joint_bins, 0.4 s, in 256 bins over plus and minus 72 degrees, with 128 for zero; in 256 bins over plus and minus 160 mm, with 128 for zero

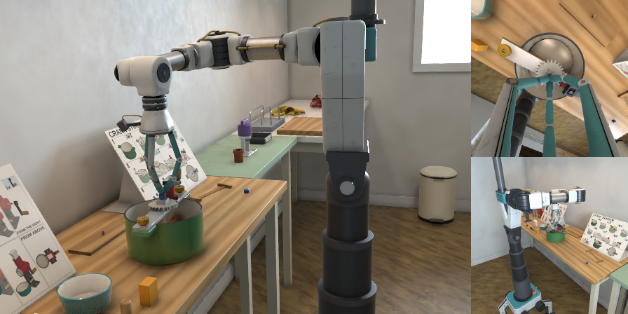R joints 90 24 -95 97 -91 85 -17, 463 14 168, 0 0 -100, -1 -100 0, 0, tips 0 -6 199, 5 3 200, -4 3 200. Torso joints 462. Base. Camera -14 1135 542, 24 -94 -24, -97 -23 -4

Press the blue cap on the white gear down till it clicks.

127 128 127 128 127 127 128 0 128 128 128 128 128 128 128 128 128 128 128 128 128
